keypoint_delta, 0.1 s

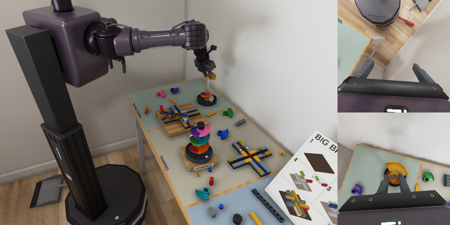R 216 621 1198, 31 91 29, 68 0 -73, 27. L -353 665 1405, 0 100 0, -81 0 58, 110. Base. Camera 797, -1 59 81, 100 2 0

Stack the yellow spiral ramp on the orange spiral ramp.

R500516500504500497497501504 L500500500 B500500500
